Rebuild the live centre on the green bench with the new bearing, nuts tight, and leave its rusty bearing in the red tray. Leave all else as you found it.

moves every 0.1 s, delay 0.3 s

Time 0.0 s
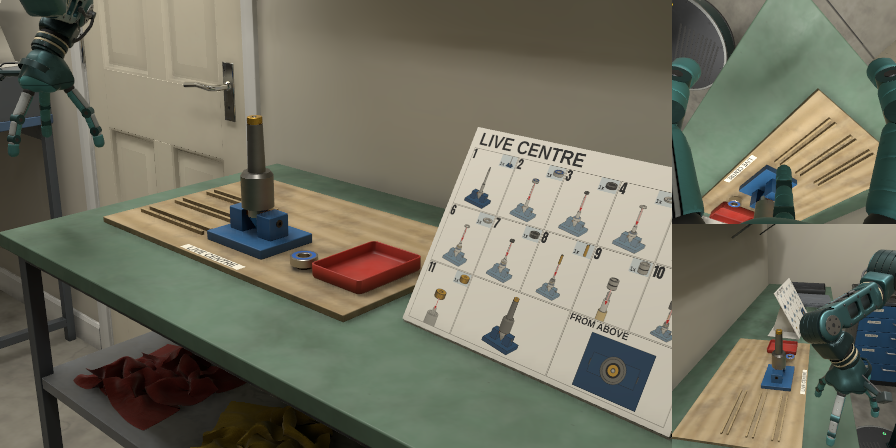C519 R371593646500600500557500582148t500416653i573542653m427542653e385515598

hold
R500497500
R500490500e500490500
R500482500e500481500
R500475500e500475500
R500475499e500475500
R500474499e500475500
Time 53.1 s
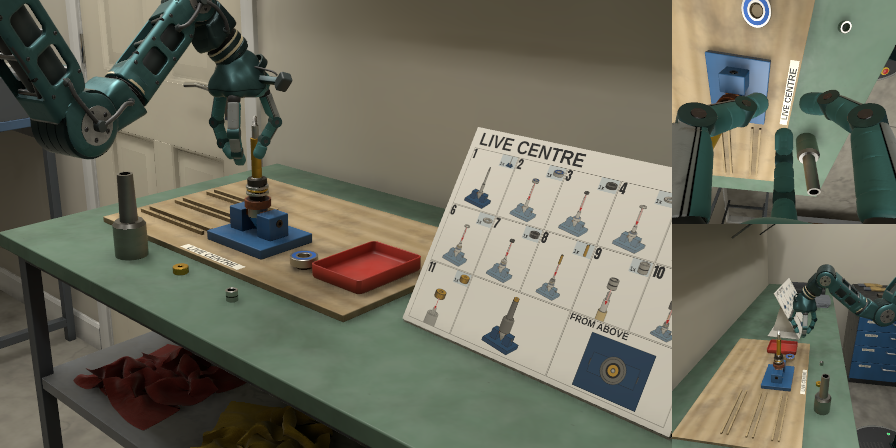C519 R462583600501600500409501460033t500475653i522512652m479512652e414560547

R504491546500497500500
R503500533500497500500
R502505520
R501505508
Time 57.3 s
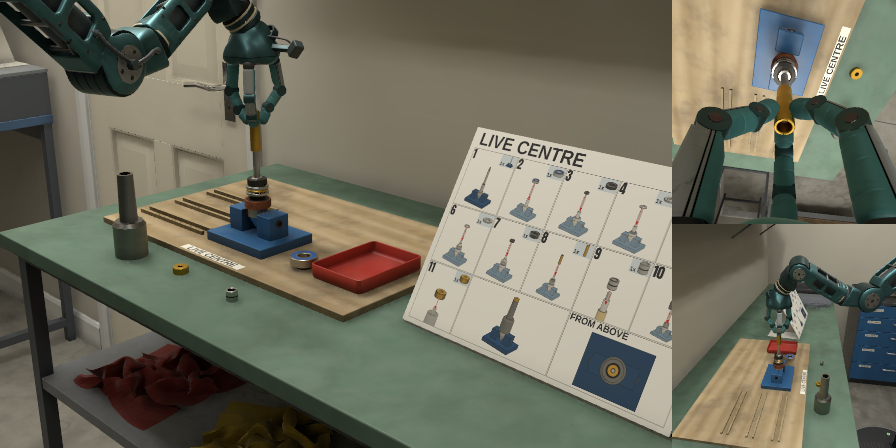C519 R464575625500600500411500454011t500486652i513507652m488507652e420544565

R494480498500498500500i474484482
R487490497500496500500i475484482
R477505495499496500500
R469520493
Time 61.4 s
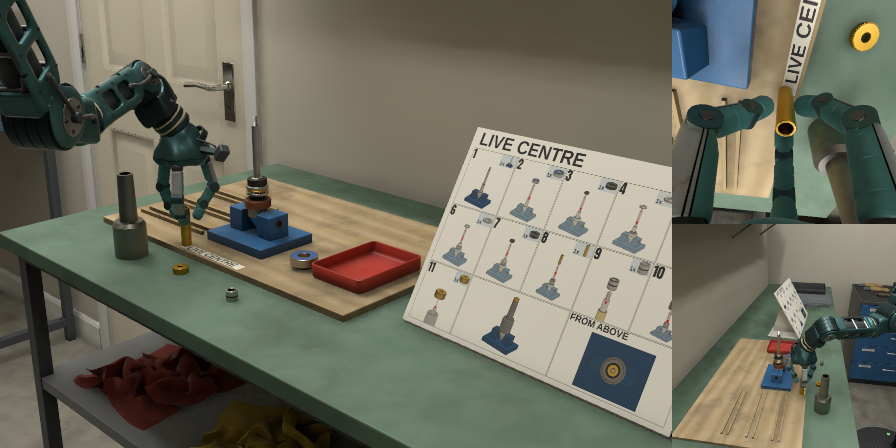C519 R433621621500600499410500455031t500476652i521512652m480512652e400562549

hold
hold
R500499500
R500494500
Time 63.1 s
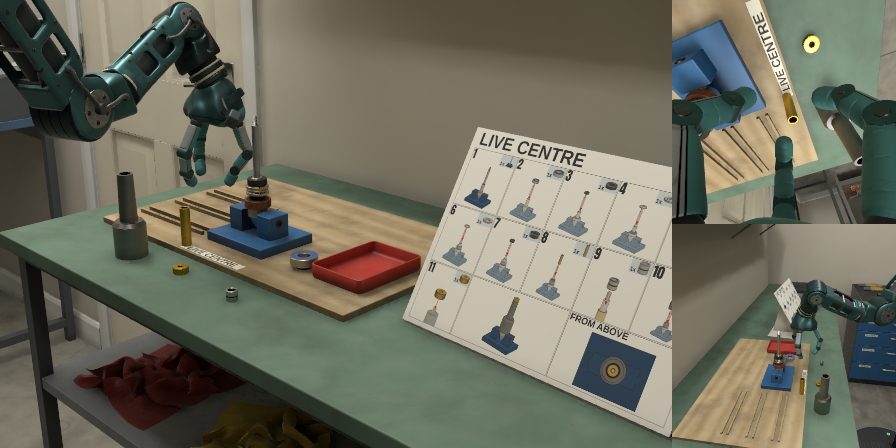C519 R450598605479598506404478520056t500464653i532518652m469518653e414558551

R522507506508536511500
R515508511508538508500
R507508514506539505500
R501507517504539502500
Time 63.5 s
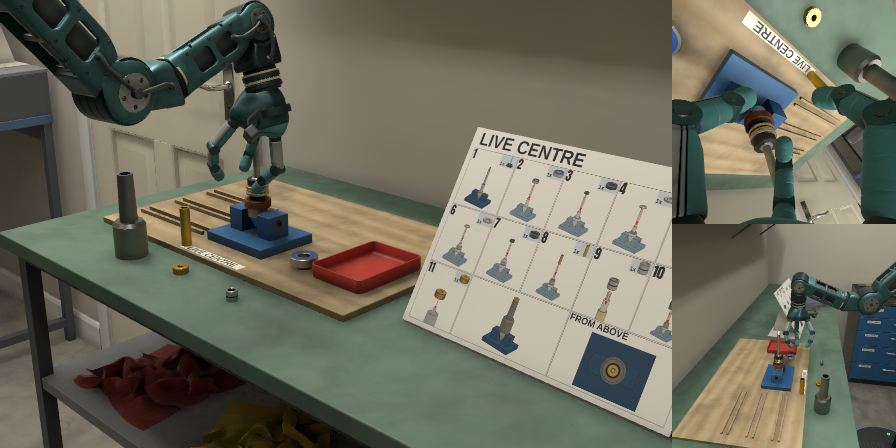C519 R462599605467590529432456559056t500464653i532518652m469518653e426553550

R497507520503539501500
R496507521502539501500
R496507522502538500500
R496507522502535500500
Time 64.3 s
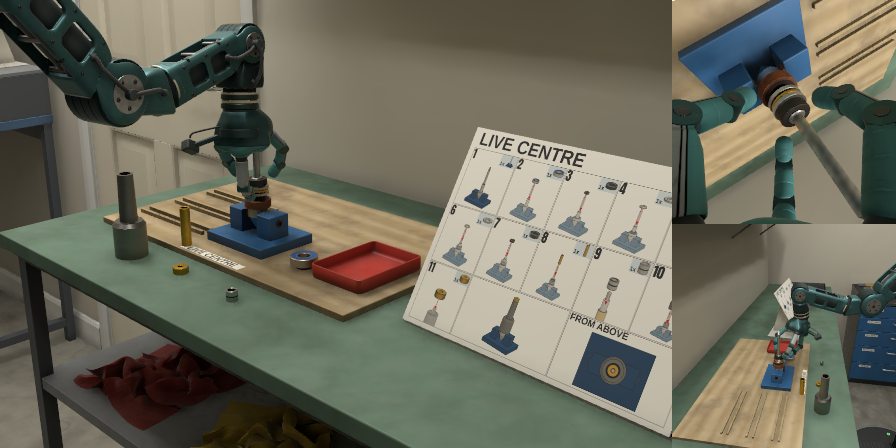C519 R463605620510585552516447583056t500464653i532518652m469518653e421554552

hold
hold
R501502501t500501500i499500500m501499500
R501504504t500513496i484491495m517490494
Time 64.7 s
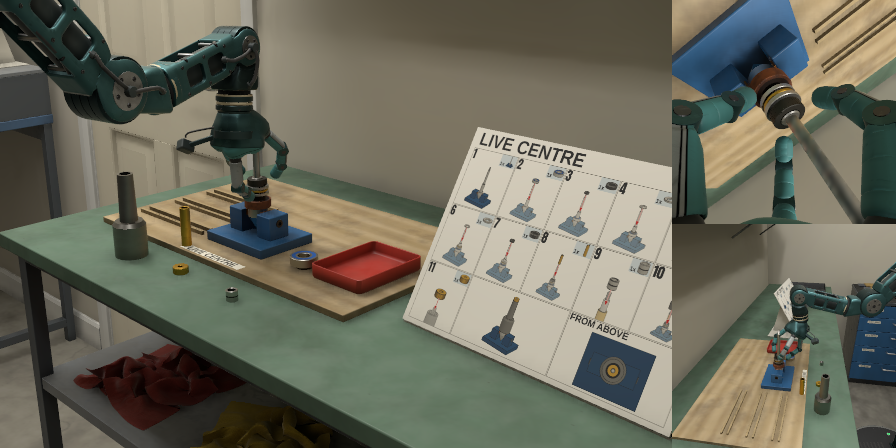C519 R463606622514584552522446581056t500464653i532518652m469518653e421554553

R502504505t500502500i498499500m502499500
R502504505t500510497i487493496m513493495
Rt500496502i505503502m494504502
hold
Rt500496502i507504503m492505503
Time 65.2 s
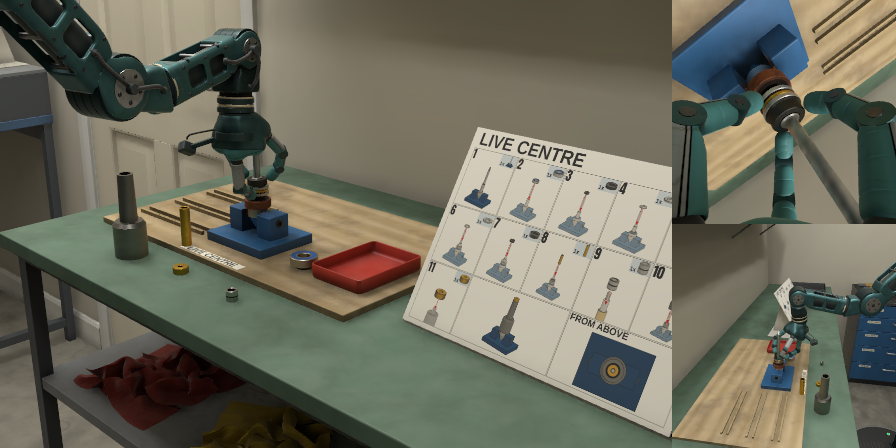C519 R464607623514584552522446581041t500470651i525514651m476514651e422552554

Rt500498501i503502501m497502501
Rt500503500i498499500m502499500
Rt500506500i495497500m505497500
Rt500503500
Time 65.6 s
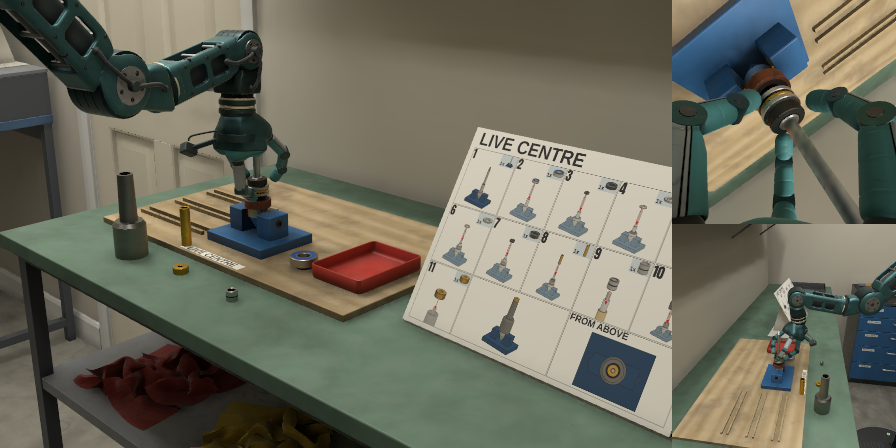C519 R464607624514584552522446581049t500467653i528516653m471516652e422552554

Rt500500499i496497500m504498500
Rt500499499i495497500m504497500
Ri495497500m504497500
Ri495497500m504497500
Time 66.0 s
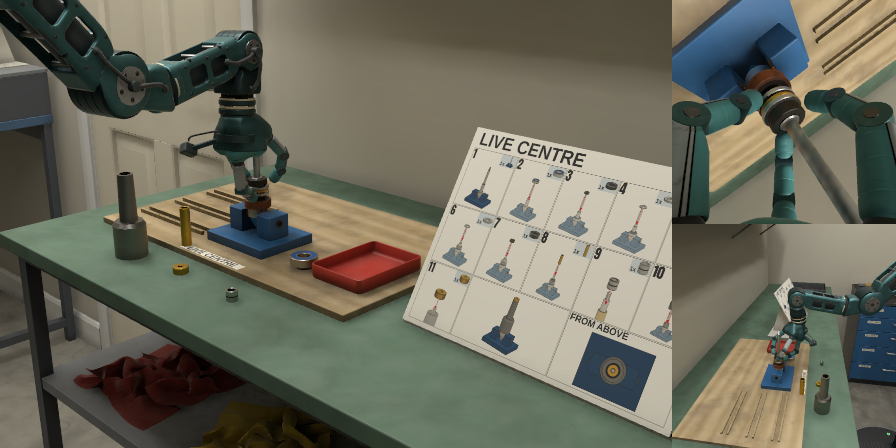C519 R464607624514584552522446581042t500469653i524514653m475514653e422552554

Ri500500499m502499500
Rt500512496i485491492m515492493
Rt500529487i466480476m533481477
Rt500542474i453473453m546473454
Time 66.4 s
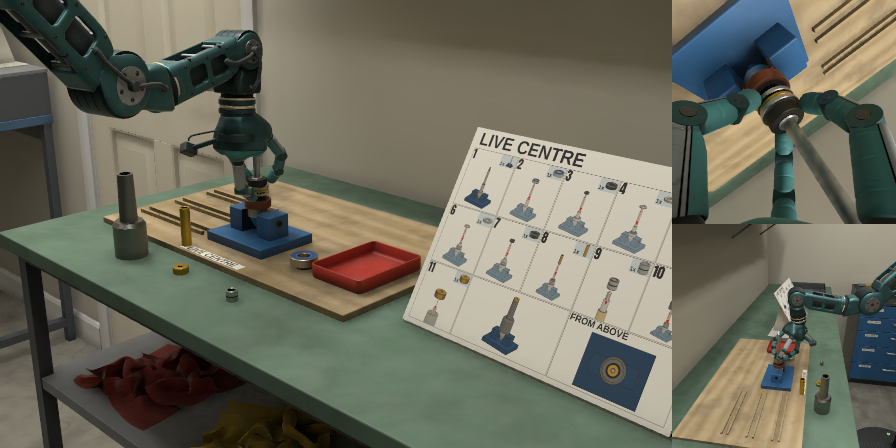C519 R464607624514584552522446581038t500468652i521512653m479512653e422552554

Rt500542472i450471446m548472447
Rt500537475i450471444m548472446
Rt500535477
hold
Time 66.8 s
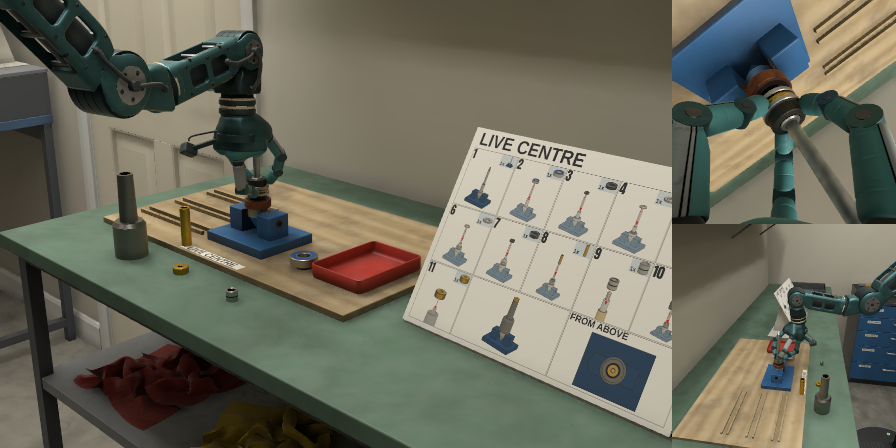C519 R464608624513585552522447582029t500477649i520512652m481511652e422552555

Rm548473447
R500499501502499499500i450472444m548473447
R500499501502492499500t500533478i450472444m548474447
R501499501501484500500i449472444m548474447
R502499501501475500500t500533479i449472444m549474446
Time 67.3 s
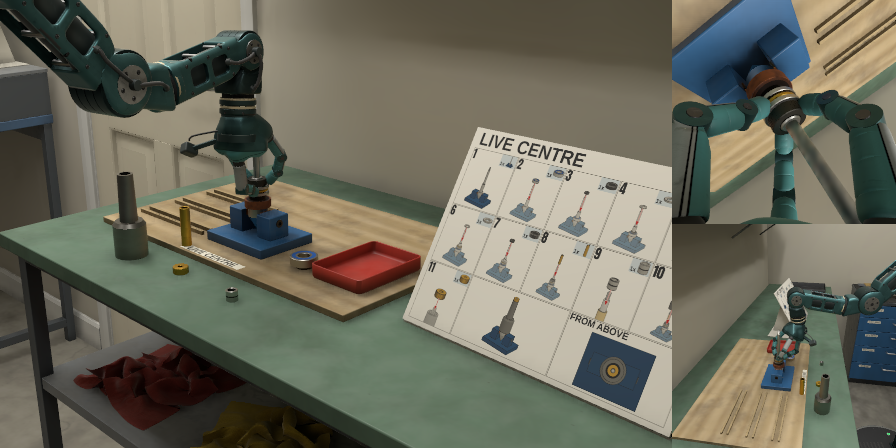C519 R464608624513585552521447582028t500478648i520512652m481511651e422552555

R502498501502468500500i449472443m548474447
R501498501502462499500i448472443m548475449
R501498502501458499500t500532480i448472443m548475448
R501498502501456499500i448472442m548476448
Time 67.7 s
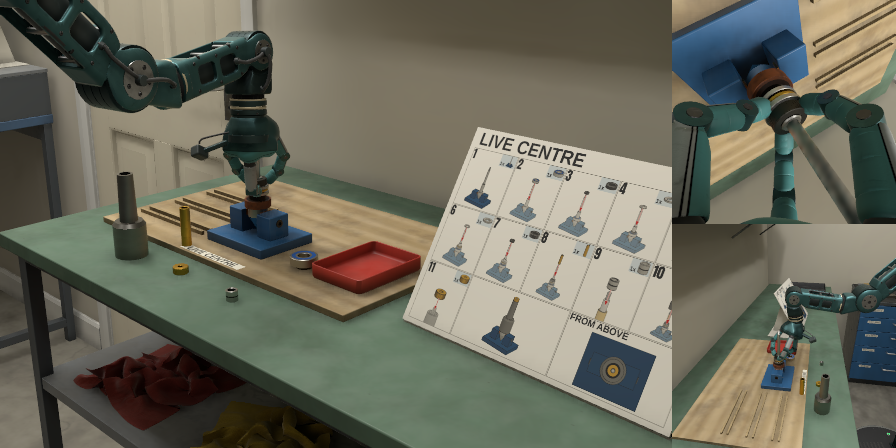C519 R465608624496584554496446584027t500479648i521512652m482510651e426549556

R501499502501459500500i448473442m548476448
R500498501501473500500i448473442m548476448
Rt500532481i448473442m549476448
Rt500531481i448473441m549476447
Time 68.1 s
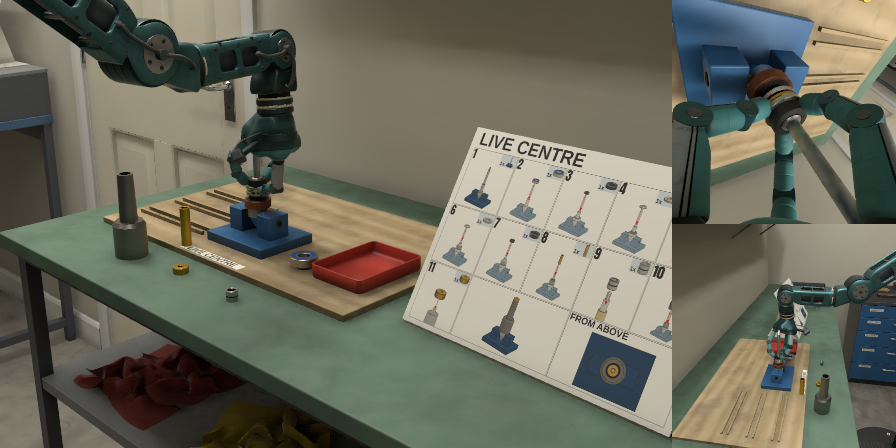C519 R465608624467584543450446568027t500479648i521512652m482510651e433539561

Ri448473441m549476447
R498499499501499501500t500524487i455476460m541479464
R498499500501497501500t500509497i481491491m518492492
R498499500501495501500t500499500i500500501m500500501
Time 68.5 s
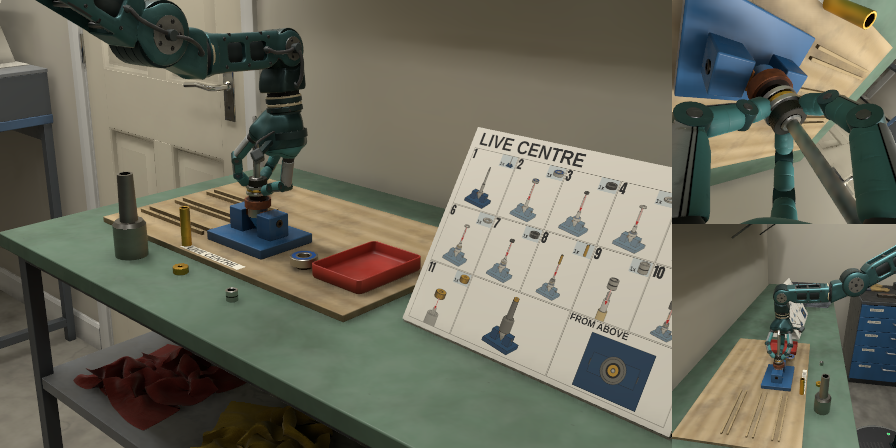C519 R465608624464585540444447563027t500479648i521512652m482510651e434536563

R498499500501493501500i501500500m499500500
R498500500501494501500t500498500i501500499m499500499
R500499498502497502500t500498500i501501499m500500499
R501497496503502503500t500494501i505503499m495503499
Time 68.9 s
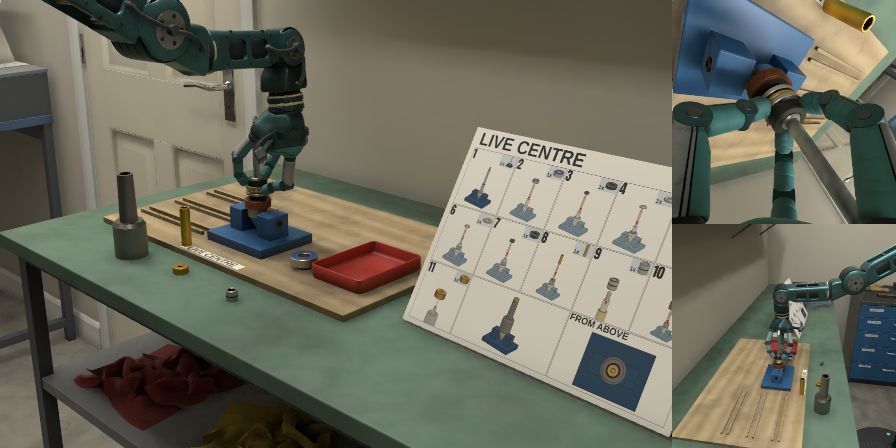C519 R465607624461584538440446559032t500477648i523513654m479512653e436534564

R502493494505505505500t500483503i513508499m486508500
R503490493507508507500t500477503i515509499m481511499
R503488494509510508500t500485502i511506500m487508500
R502487495510510509500t500495501
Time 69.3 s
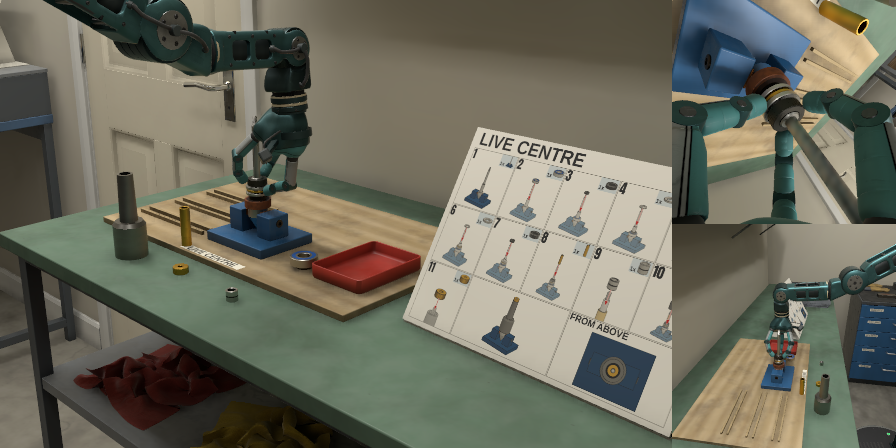C519 R466606623459581542443441557045t500469650i528516652m474515652e436536561

R500488497511510508500t500502501m499501501
R498489499510509507500t500502501
R496492502507507506500
R497494503505504504500
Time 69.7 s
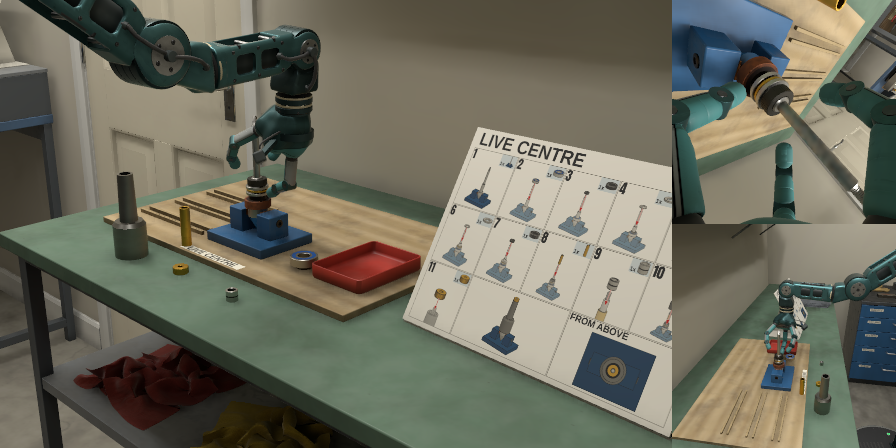C519 R467600622457569558458428555073t500455652i538522652m461522652e436544553

R498497502503502502500
R500499501
hold
hold
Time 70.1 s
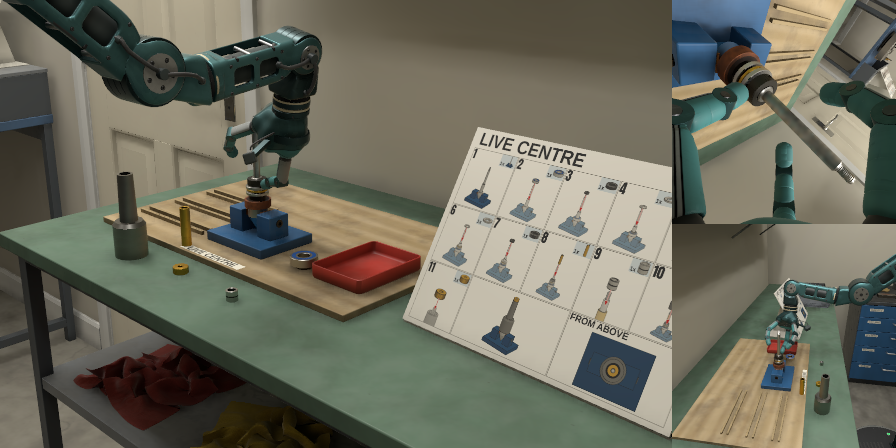C519 R465597623458562566467421552072t500456653i538522652m461522653e435548550

R486500496
R475500495
R474501508
R484499521
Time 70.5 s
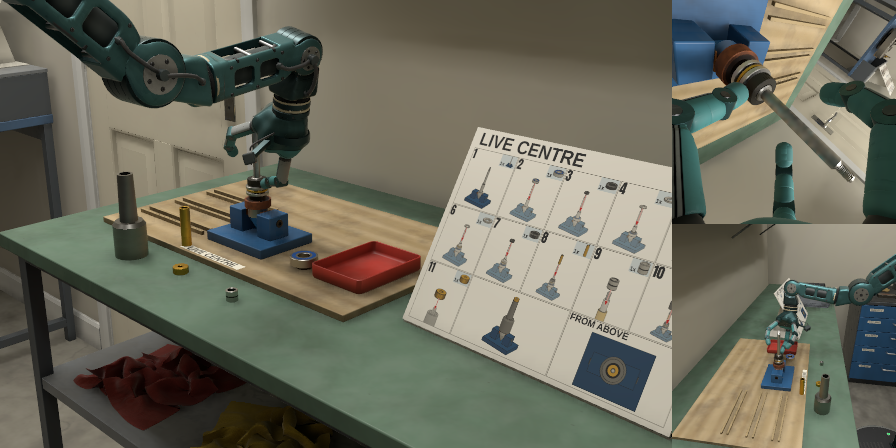C519 R464597622458562567467421552072t500456653i538522652m461522653e433549549

R499499515
R512501501
R520500496t500499500
R524499500
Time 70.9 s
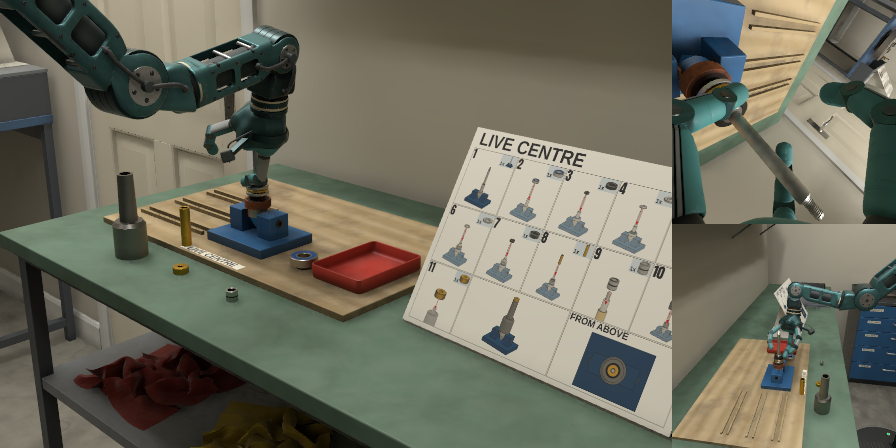C519 R456597627457562566467421552072t500456653i538522652m461522653e430551550

R525498510t500497500
R521500520
R509502525
R501501523t500504500
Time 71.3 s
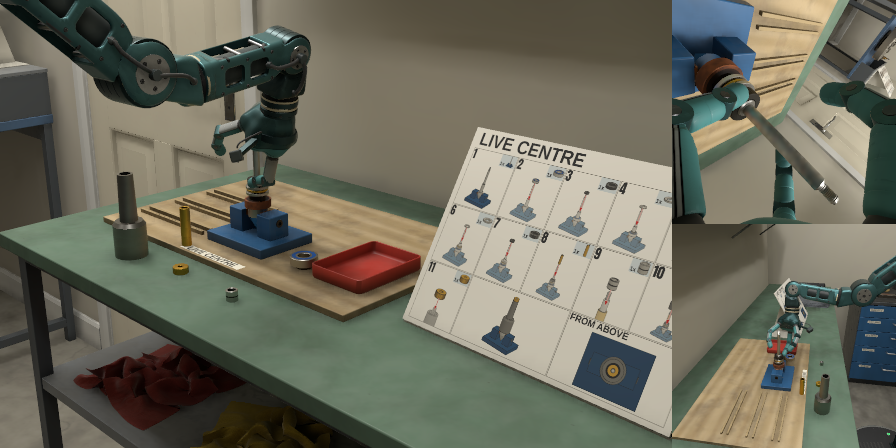C519 R464597626458562566468421553075t500452653i538522652m461522653e435546552

R504500503t500504500
R510500480
R500499471
R480499475
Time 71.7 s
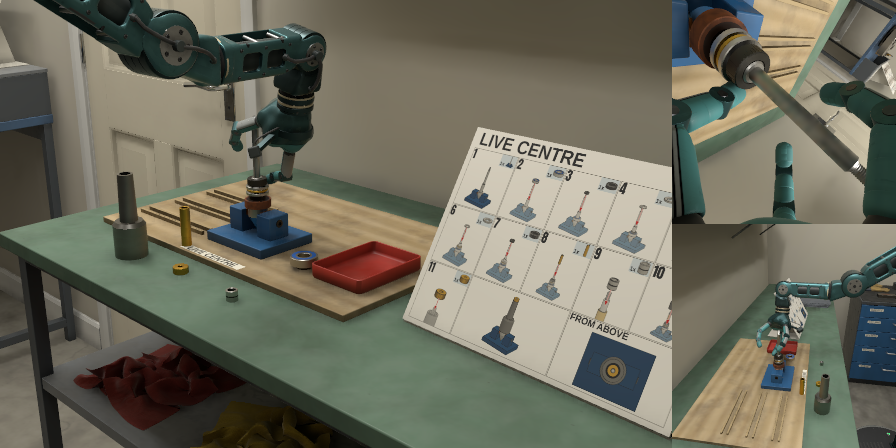C519 R467597632457562566467421552072t500455653i538522652m461522653e439538557

R466500484t500499500
R470501504
R481500521
R498500516
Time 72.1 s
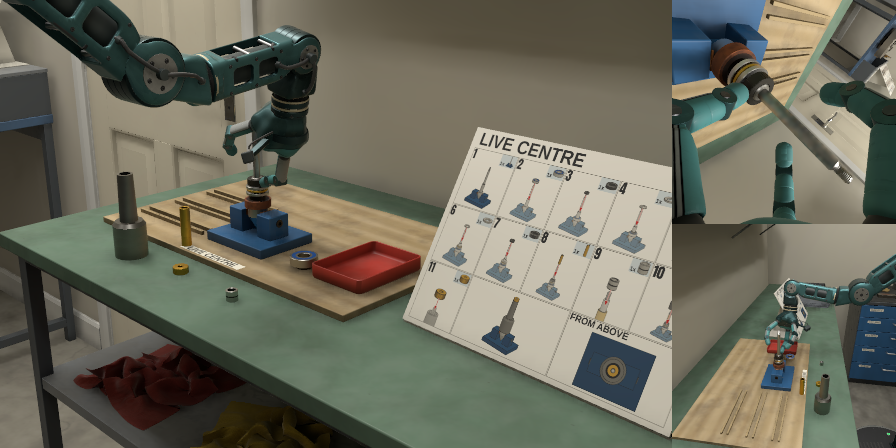C519 R461597622458562567467421552072t500456652i538522652m461522653e431551548

R511500500
R521499495
R525499500
R524499510
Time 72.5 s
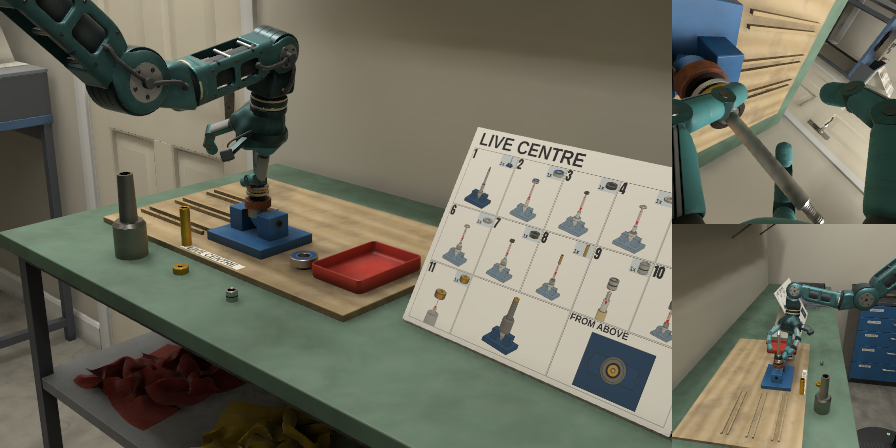C519 R457597626457562566467421553072t500456652i538522652m461522653e430550550

R518500520
R508502524t500503500
R501501522t500505500
R504500502t500505500
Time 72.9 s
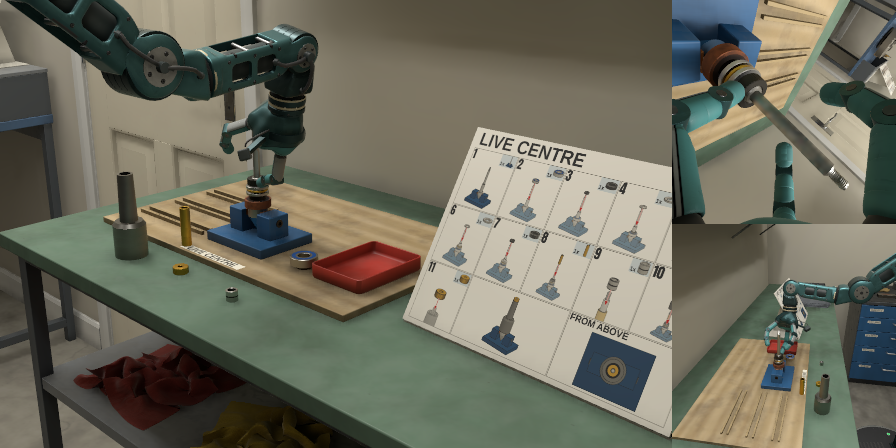C519 R466597627458562566468421553075t500452652i538522652m461522653e436543553

R510499481t500504500
R500499471
R479499475t500499500
R466501484
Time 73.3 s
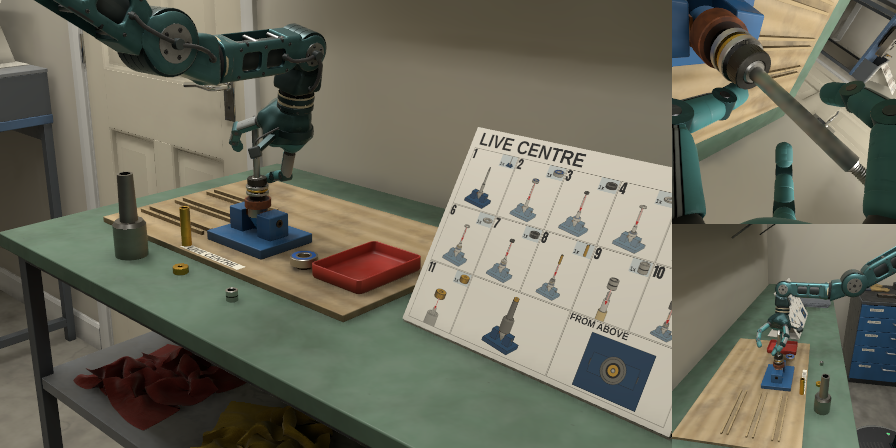C519 R468597629458562566467421552071t500457653i538522652m461522653e439540555

R470500504
R482500521
R498500516
R511501500
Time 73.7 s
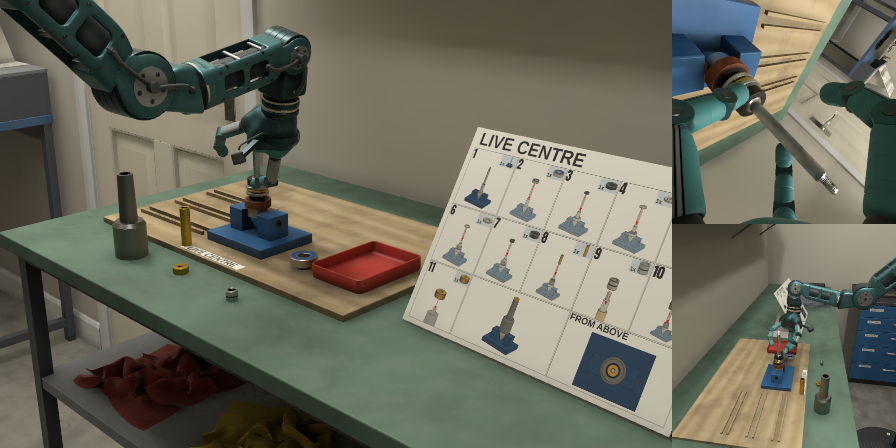C519 R458597623458562567467421552072t500456652i538522652m461522653e429552548

R520499495
R524499500t500498500
R525498510
R520500520
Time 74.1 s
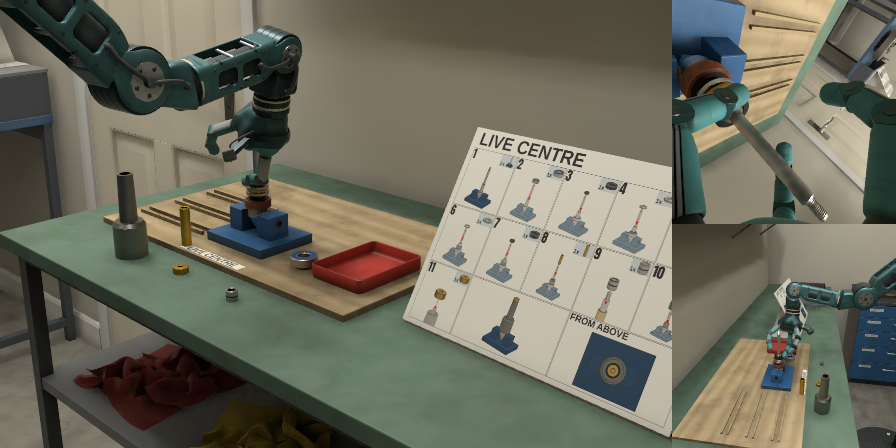C519 R458597625456562565468421553071t500457652i538522652m461522653e431549550

R509502525
R501502523
R504500503t500504500
R510499480t500503500
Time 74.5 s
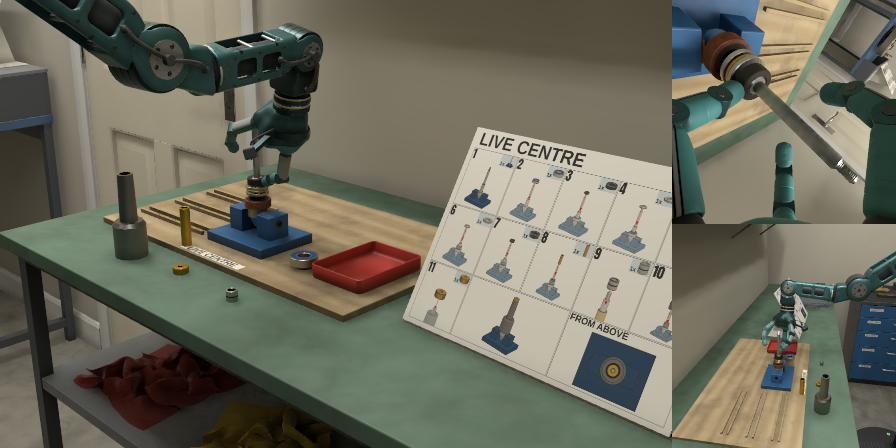C519 R467597629458562566468421553074t500452652i538522652m461522653e437541555

R500498471t500502500
R479499475
R466501484t500499500
R470501504t500499500
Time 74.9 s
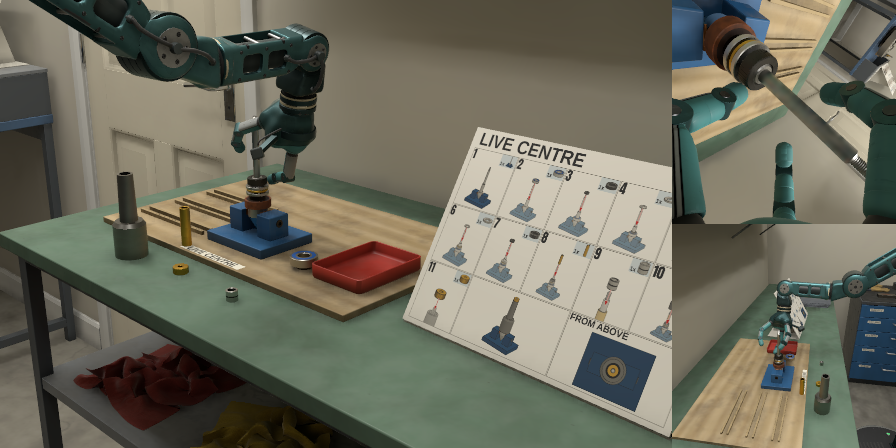C519 R468597626458562566467421552072t500456652i538522652m461522653e438543553

R482500521
R498500516
R511500500
R521499495
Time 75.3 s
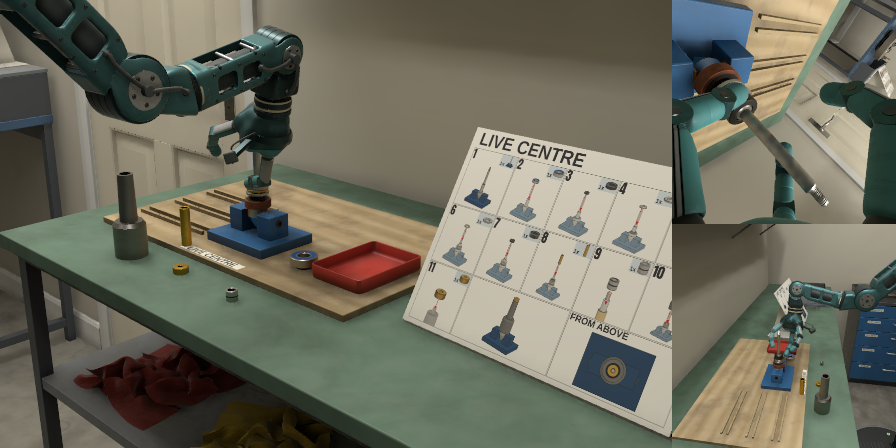C519 R457597626458562566467421552072t500455652i538522652m461522653e429551550

R525499500
R524499510
R517500520
R507501524t500503500
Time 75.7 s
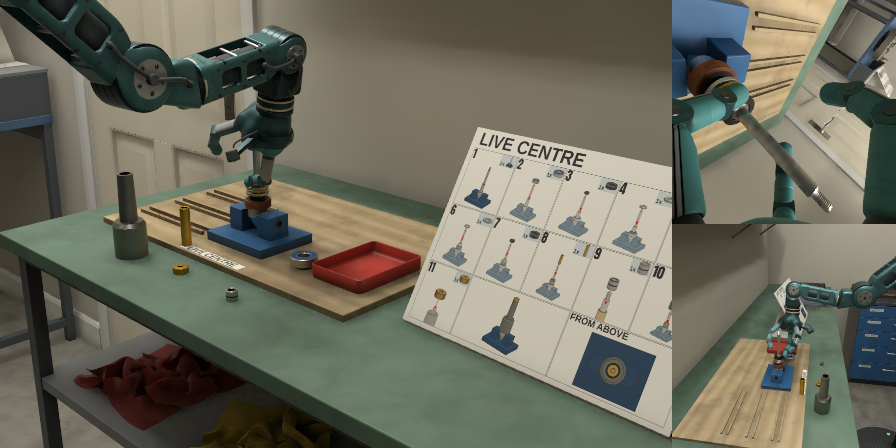C519 R461597624457562566468421553073t500454652i538522652m461522653e433548551

R500501522t500504500
R504500502t500505500
R510499480
R500499471t500503500
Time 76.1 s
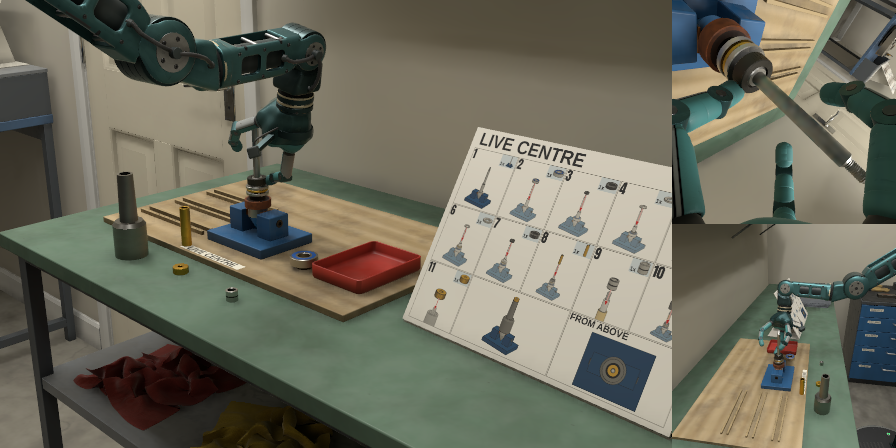C519 R467597632458562566467421552074t500453653i538522652m461522653e438539557

R479500476t500501500
R466501484t500499500
R470500504t500498500
R482500521
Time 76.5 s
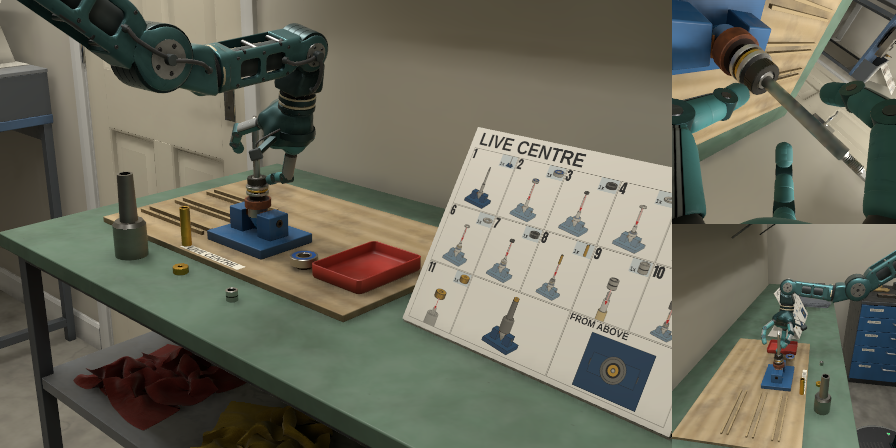C519 R465597623458562567467421552071t500458653i538522652m461522653e434547550

R499500516
R512501500
R520499495
R524499500
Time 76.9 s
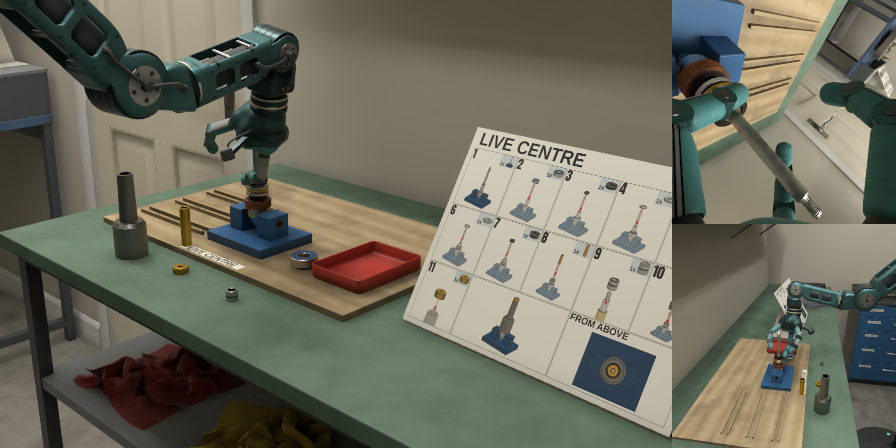C519 R456597627457562566467422552072t500456652i538522652m461522653e430550550

R524499510t500498500
R520500520t500499500
R509502525
R501501523t500503500
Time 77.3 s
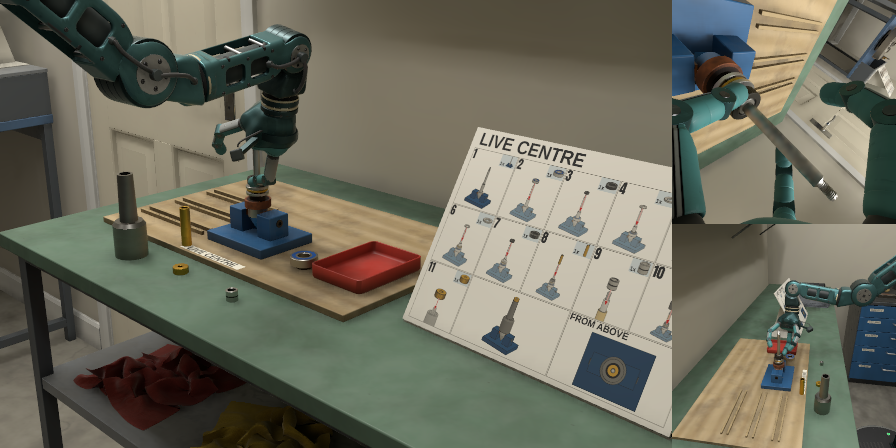C519 R464596626458562566468421553074t500453652i538522652m461522653e435546552

R504500502t500504500
R511499480t500504500
R505499471
R492499477t500501500
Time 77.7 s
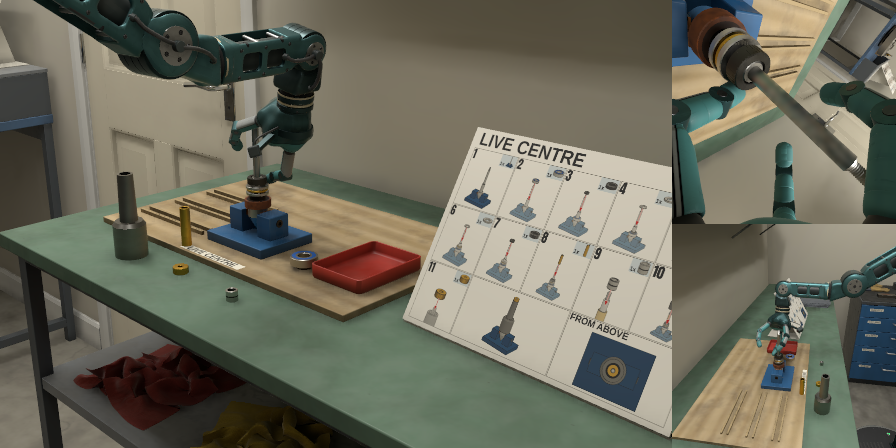C519 R467597632457562566467421552073t500455652i538522652m461522653e438539557

R489501488t500499500
hold
R498500502
hold
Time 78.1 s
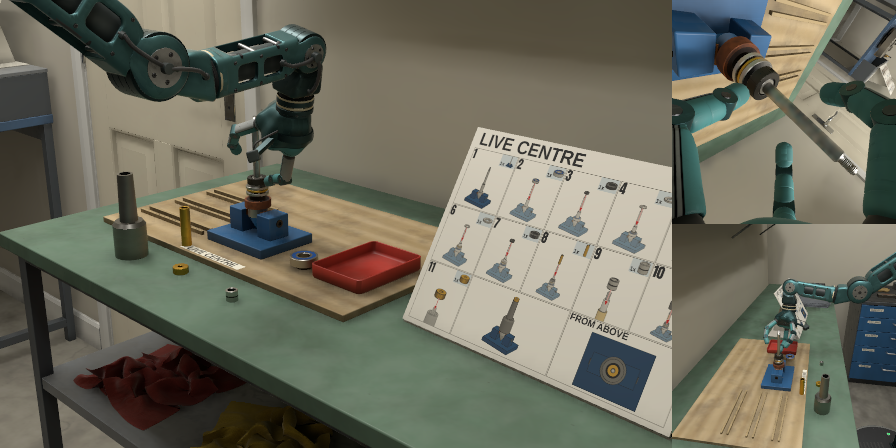C519 R466597622458562567467421552071t500457652i538522652m461522653e435547550

R498499499
R487499495
R475500495
R475501508
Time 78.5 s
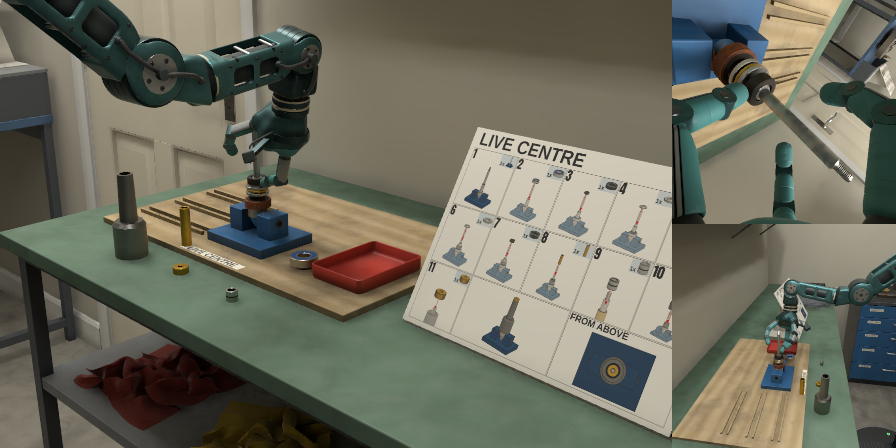C519 R465597623458562566467421552072t500456652i538522652m461522653e435548550

R484500522
R499499516
R511501501
R520500496
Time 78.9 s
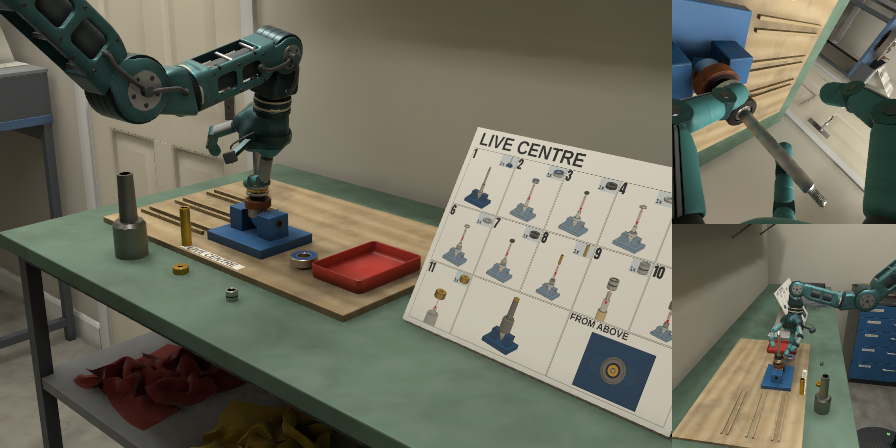C519 R457597626458562567467421552072t500456652i538522652m461522653e429551550

R525499500
R525498509t500498500
R521499520
R510502526
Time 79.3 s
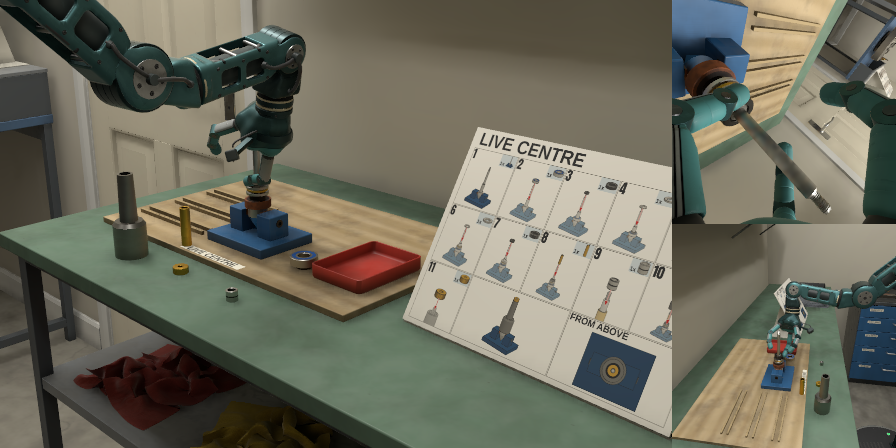C519 R460597624456562565468421553072t500456652i538522652m461522653e433548551

R501501523t500504500
R504500502t500505500
R510499479t500504500
R499499471
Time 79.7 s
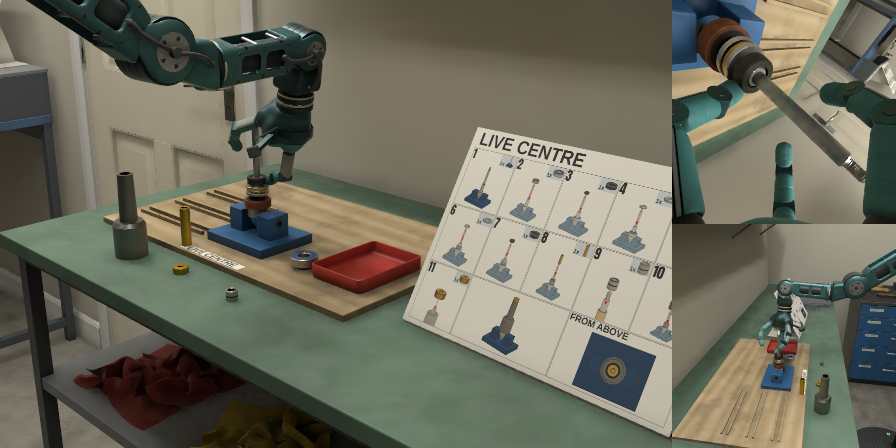C519 R466597632457562566467421552074t500453652i538522652m461522653e438539557

R478499475t500500501
R466501485t500499500
R471501506
R483500521
